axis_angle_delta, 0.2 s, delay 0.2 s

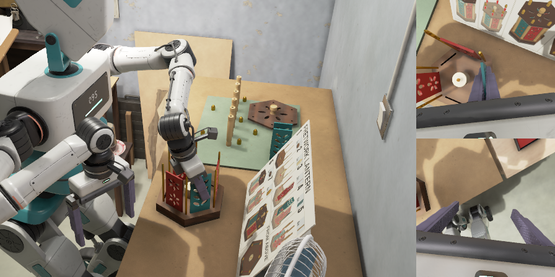R 319 -299 148, 0 0 -100, -50 -87 0, 128. L 492 -54 88, 27 21 -94, 62 -79 0, 3. Base. Camera 735 -1008 948, -20 80 -56, 96 27 4

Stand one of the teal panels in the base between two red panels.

left position: 0.0 0.0 -1.0; rotation: -0.41 0.49 -0.77 0.1; gripper: 0.0
base: 0.0 0.0 0.0
